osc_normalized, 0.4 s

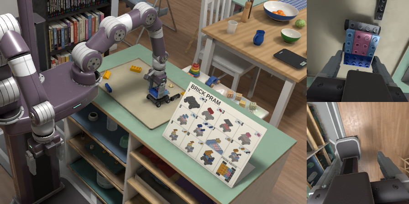R 349 -218 267, 0 0 -100, 0 -100 0, 94. L 113 569 79, -1 0 -100, 99 -10 -1, 75. Base. Camera 1178 -671 1283, -51 60 -61, 70 71 11

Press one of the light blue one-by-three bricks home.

[-0.001, -0.007, -0.001, 0.000, 0.000, 0.000, -1.00, -0.003, 0.000, 0.027, 0.000, 0.000, 0.000, -0.61, 0.000, 0.000, 0.000]
